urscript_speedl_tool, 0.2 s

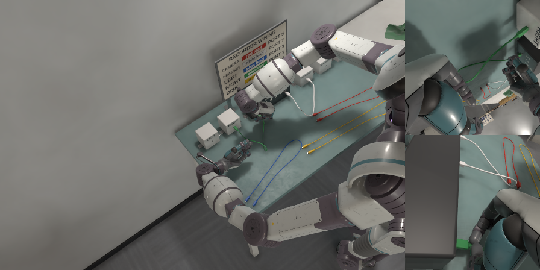R 25 1537 1230, -16 98 10, 97 13 20, 0, tips 20 46 133, 28 63 135, 9 55 83. L -62 1430 1003, 78 -41 47, -33 -91 -26, 11, tips 21 -36 153, 23 -80 155, 9 -54 93. Base. Camera 1560, -15 79 60, 98 19 0

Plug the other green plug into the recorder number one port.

speedl(in_tool([0.009, -0.007, -0.001, 0.00, 0.00, 0.00]), a=5) # right
rq_move(255) # right
set_thumb([0.000, 0.000, 0.000]) # right
set_index([0.000, 0.000, 0.000]) # right
set_middle([0.000, 0.000, 0.000]) # right
speedl(in_tool([0.000, 0.000, 0.000, 0.00, 0.00, 0.00]), a=5) # left
rq_move(232) # left
set_thumb([0.000, 0.000, 0.000]) # left
set_index([0.000, 0.000, 0.000]) # left
set_middle([0.000, 0.000, 0.000]) # left
set_base([0.000, 0.000, 0.00])
